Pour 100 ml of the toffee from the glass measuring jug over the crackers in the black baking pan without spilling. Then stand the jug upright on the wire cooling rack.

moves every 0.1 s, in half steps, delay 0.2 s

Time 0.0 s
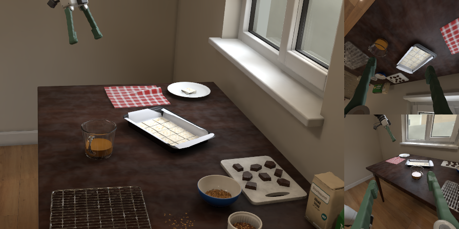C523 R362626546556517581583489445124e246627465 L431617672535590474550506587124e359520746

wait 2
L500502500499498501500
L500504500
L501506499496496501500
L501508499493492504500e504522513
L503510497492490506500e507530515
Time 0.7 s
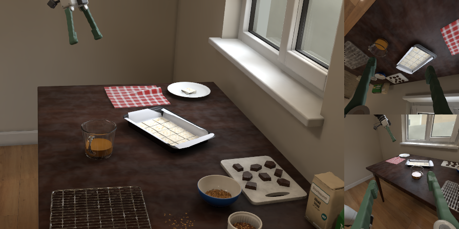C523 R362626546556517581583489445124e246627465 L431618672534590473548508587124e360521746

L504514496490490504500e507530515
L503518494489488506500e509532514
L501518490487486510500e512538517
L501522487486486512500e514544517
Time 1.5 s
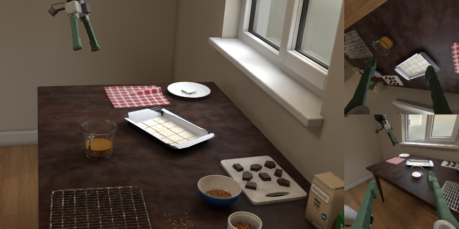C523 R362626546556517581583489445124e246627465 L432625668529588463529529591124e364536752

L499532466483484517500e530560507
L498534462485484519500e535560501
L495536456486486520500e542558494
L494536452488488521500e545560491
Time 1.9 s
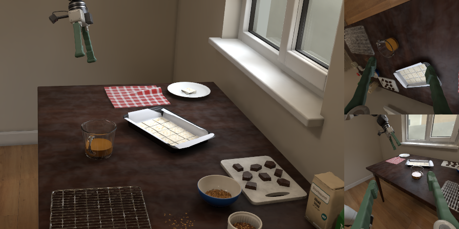C523 R362626546556517581583489445124e246627465 L432632661522586455513543589124e370548754

L493534446488488521500e546560486
L490534441489488523500e551556482
L488534438491490524500e556552471
L488532435493492524500
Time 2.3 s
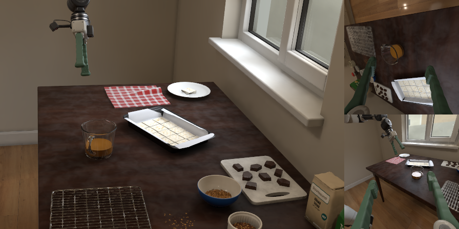C523 R362626546556517581583489445124e246627465 L431640650513585448497552585124e379561752

L486530434496492521500
L483528434499494521500e560538458
L482526435502494521500e563528449
L482522438505496521500e564520442
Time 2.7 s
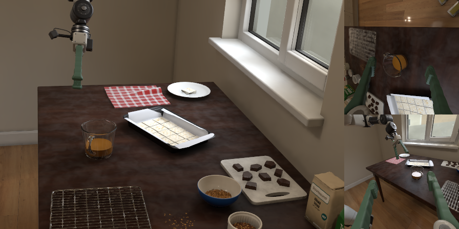C523 R362626546556517581583489445124e246627465 L427648636501584445482554582124e392572745

L481522440507496518500e563514438
L483520445510496515500e560504435
L486516448513498513500e558496431
L488516455514498511500e555488428
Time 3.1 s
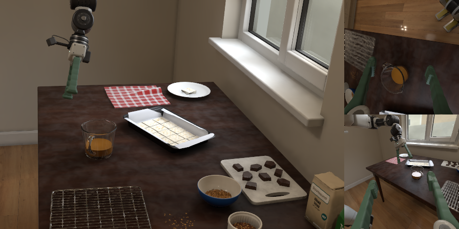C523 R362626546556517581583489445124e246627465 L423653622490585449471547584124e406577733

L491514461517496508500e550482428
L495510468520496505500e545474427
L500510475520496502500e540468430
L505508480520494500500e536462429
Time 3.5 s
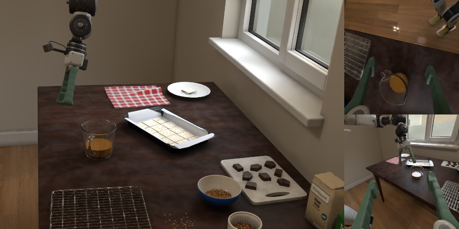C523 R362626546556517581583488445124e246627465 L421656613484590459466534588124e417574717

L508504486523494497500e530460429
L514500491523492494500e524456432
L520500497521492493500e520450436
Re499500499 L526494502521492490500e514448436
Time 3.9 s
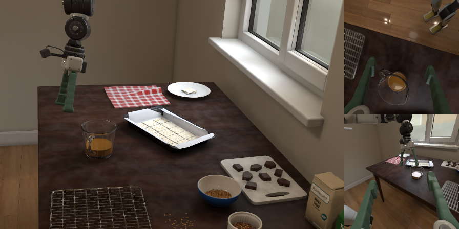C523 R362626546556517581583489445124e246627465 L422657609486595473462520590124e425566702

L528492505522492488500e512452439
L530488507521492487500e506450442
L533484509520490486500e500446445
L534484511517490486500e498452453
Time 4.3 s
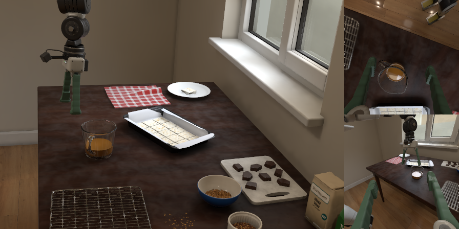C523 R362626546556517581583489445124e246627465 L428656609495599488457509590124e428556688

L536480512517490486500e496456458
L534480514515492487500e494458458
L531480511514492486500e492460462
L530478509511492486500e491464466
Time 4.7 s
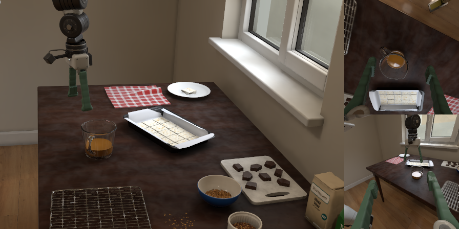C523 R362626546556517581583489445124e246627465 L436652612506600501451502587124e428546678

L527480512510492487500e491470472
L523482511508494489500e491474478
L520484508506494491500e493480482
L517486505506496494500e494482483
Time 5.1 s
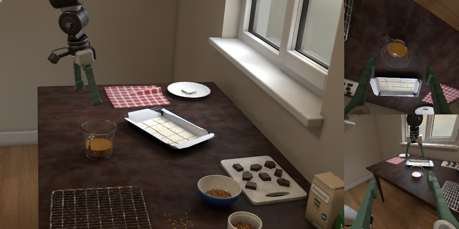C523 R362626546556517581583489445124e246627465 L442648614515598510446500584124e426538671

L513490504504498496500e496488487
L506494503503498497500e497494492
hold
hold
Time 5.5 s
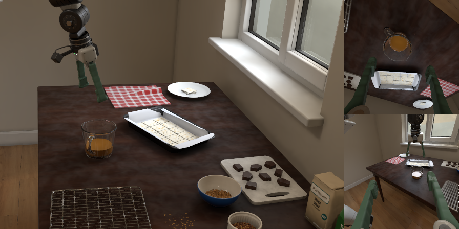C523 R362626546556517581583489445124e246627465 L445645615519597513444500583124e425534668

hold
L501510490501492499460
L500520477501484496460
L497528466503474497460
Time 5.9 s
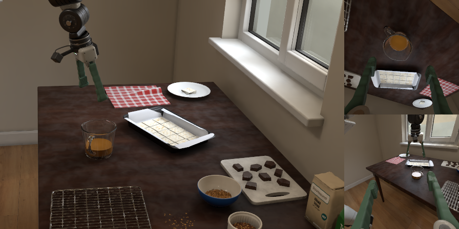C523 R362626546556517581583489445124e246627465 L445645615520597514443500582124e424534667

L498532459503468497500
L498536456504466496460
L498538456504466496460
L496538455504466496461
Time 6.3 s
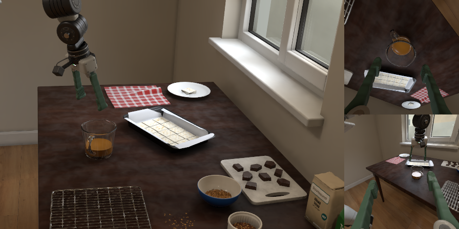C523 R362626546556517581583489445124e246627465 L445651608518596520427500568094e425538655

L496538455503468497500e489530425
L498540456503468497500e480526420
L499542458504466496500e477528420
L498548465504468496500
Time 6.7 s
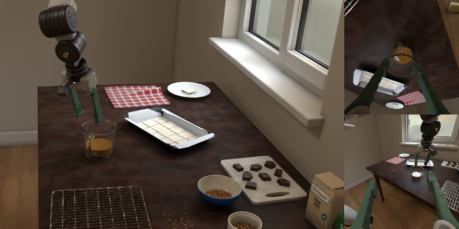C523 R362626546556517581583489445124e246627465 L444660598514595527412500547054e424546638

L501552473503474497500
L503556491501484499500
L504552507
L505548515499498499500
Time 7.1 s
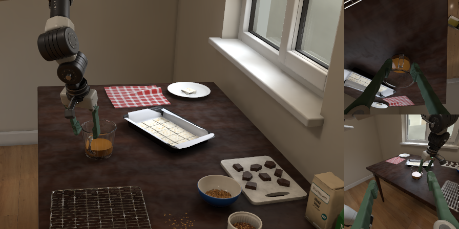C523 R362626546556517581583489445124e246627465 L444671591509594533404500527048e420555623

L505544515
L504534513
L503524508
L501512504
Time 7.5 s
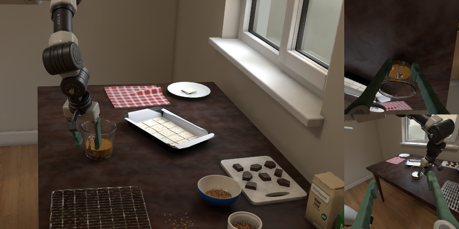C523 R362626546556517581583489445124e246627465 L445680593509594533403500525048e421563623

hold
hold
L499500499500500500460
L500500500500500500460
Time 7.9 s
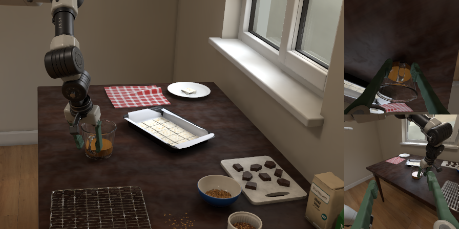C523 R362626546556517581583489445124e246627465 L445683595509594533403501525048e421566623

L500500500500500500460
L500500500500500500460
L500500500500500500463
hold
L500500500
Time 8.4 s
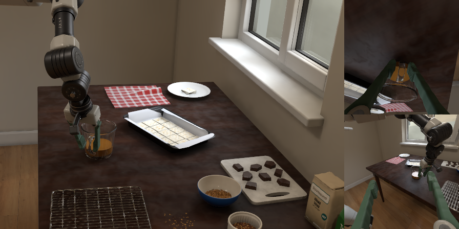C523 R362626546556517581583489445124e246627465 L445683595509594533403501525023e421566623

hold
hold
hold
L496498501500508500500
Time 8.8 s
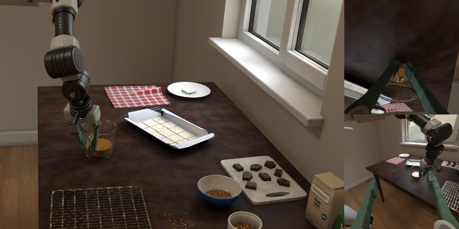C523 R362626546556517581583489445124e246627465 L445683595509594533403501525013e421566623

L489498503500516500500
L485498505500524500500
L479498507501532501500
L479498510501536501500
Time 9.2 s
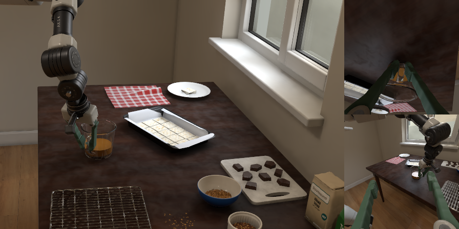C523 R362626546556517581583489445124e246627465 L444683595512594532406501533013e422565624

L479498510500536503500
L480498512500534503500
L480498514501534501500
L482498516501536501500e510496527
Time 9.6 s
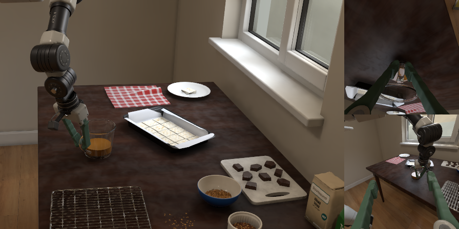C523 R362626546556517581583489445124e246627465 L440683597519594529416501554013e423561628

L482498516501536501500e513504532
L483500517500534500500
L485500519501536501500
L486498520501536501500e512500537
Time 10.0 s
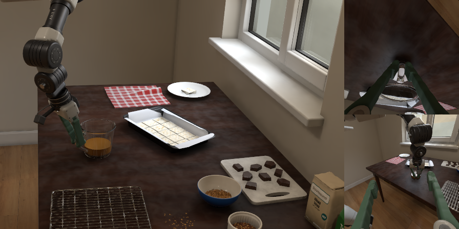C523 R362626546556517581583489445124e246627465 L435683601527594522436501577013e425560633

L486498520500534503500e513508544
L489500523501534501500e512506542
L490500521501536501500
L490500521501536501500e511504546
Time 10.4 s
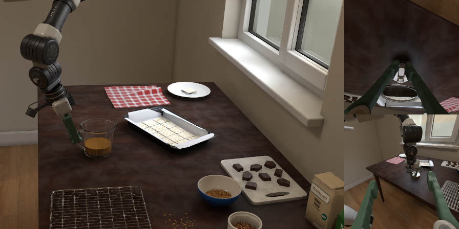C523 R362626546556517581583489445124e246627465 L432683606532594514458500591013e428560641

L492498523501534501500e512516559
L495498523501534501500e512522568
L498500526500536500500e508520572
L499500524500536500500e505514572
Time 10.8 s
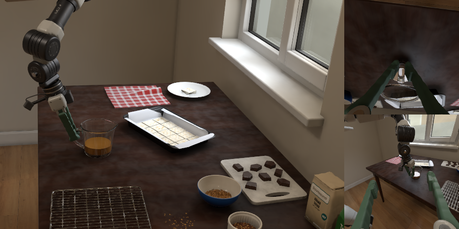C523 R362626546556517581583489445124e246627465 L431683610534594505485500599013e430562652

L502498524500534500500e501516576
L502498524501534501500e499524585
L503500525500536500500
L506500523500536500500
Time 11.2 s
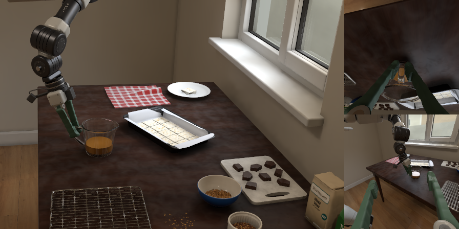C523 R362626546556517581583489445124e246627465 L431683616534594496512500599014e432566669

L507498521501536499500e487512579
L507498521501536499500e482520585
L509500522500534500500e477514581
L509498517500526500500e481506557
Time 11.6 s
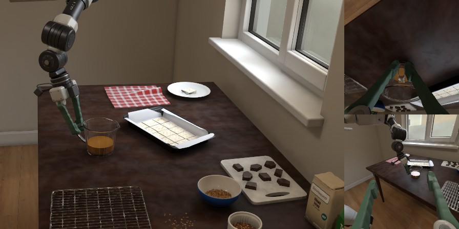C523 R362626546556517581583489445124e246627465 L432683621532594487538500593014e430569687

L507498510500518500532
L503500503
hold
L499502501
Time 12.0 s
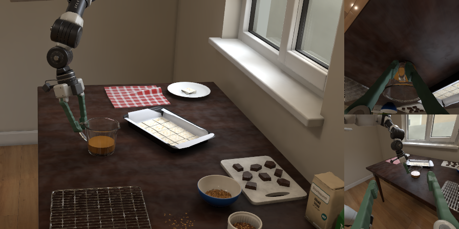C523 R362626546556517581583489445124e246627465 L434683624529594481554500584019e426571701

hold
hold
hold
L500500500
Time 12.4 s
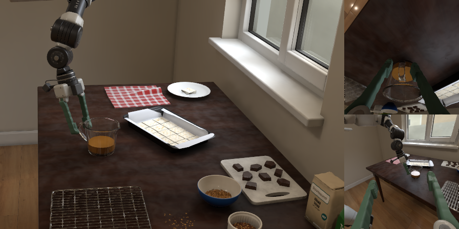C523 R362626546556517581583489445124e246627465 L434683624529594481554500584046e426571701

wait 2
L500500500496500493540
L501500499490502485540
L500502500485502478540
L501500499483500472540
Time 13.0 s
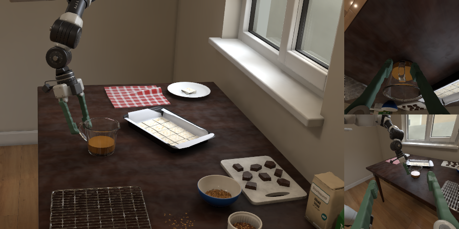C523 R362626546556517581583489445124e246627465 L434683624531593480554500584046e425572702

L499500499483500475540
L499498499487500479540
L500498497487500482540e464540552
L500498497488502483528
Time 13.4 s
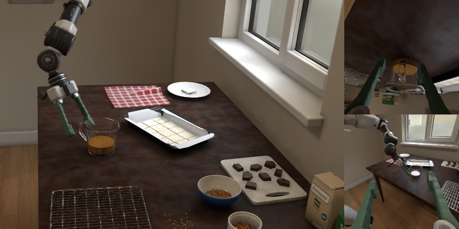C523 R362626546556517581583489445124e246627465 L434683624546583470554500584082e421579711

L500498497490502485500e465540542
L503496500490500487500
L503496500490500487500
L503498497490502487500e480544509
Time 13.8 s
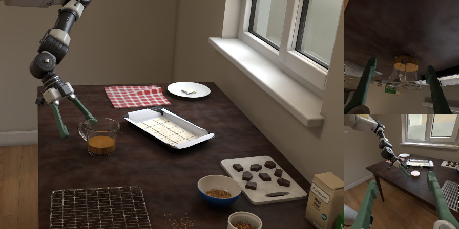C523 R362626546556517581583488445124e246627465 L433683623557574464554499584124e414587720

L503498500490500485500
L504498501488500483500
L504498501490500482500e481560493
L504498499488500480500
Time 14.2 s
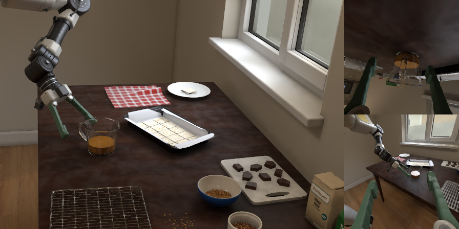C523 R362626546556517581583489445124e246627465 L433683624563566460554500584124e410595723

L503500500485500478500e477568489
L503498500483500472500e467578488
L501498501481500468500e460580489
L500498500480498466500e456576488
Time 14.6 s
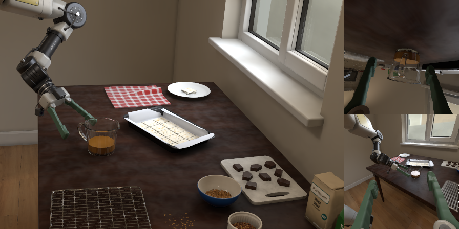C523 R362626546556517581583489445124e246627465 L434683624571553454554500584124e406607721

L499498499480498469500
L497498500484500476500e467548491
L499498499490500485500
hold
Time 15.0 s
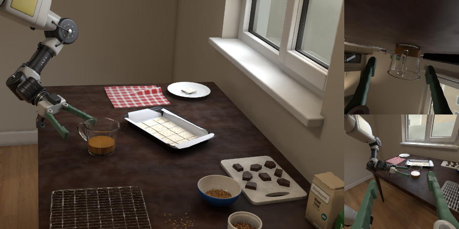C523 R362626546556517581583489445124e246626465 L434682624581529448554500584124e398622719

hold
hold
hold
L511508497500492500500e487520493
L525518494500484500500e476538485
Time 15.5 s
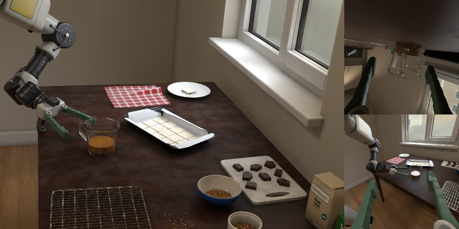C523 R362626546556517581583489445124e246627465 L434682624582524448554500584124e395626719

L537526491500480500500e471550475
L545530488500478500500e468554467
L548528488501482501500e473544471
L546522486501488501500e480530478
